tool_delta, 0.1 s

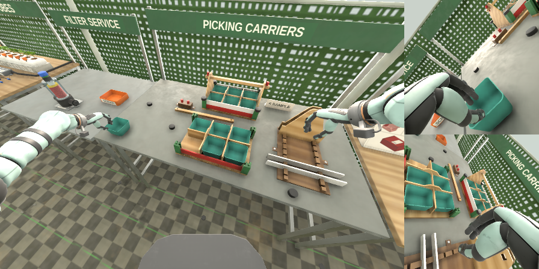R 358 336 303, 0 100 0, -34 0 94, 19, tips 12 24 104, 17 55 106, 4 55 106. L -473 496 497, 9 96 26, -32 28 -91, 18, tips 13 -24 104, 18 -55 106, 3 -55 105. Base. Head 0 42. Camera 578, 0 75 66, 100 0 0

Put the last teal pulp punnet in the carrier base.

R500500500500500500500t500500500i500500500 L500502505500500500501t500501501i500500500 B500500500
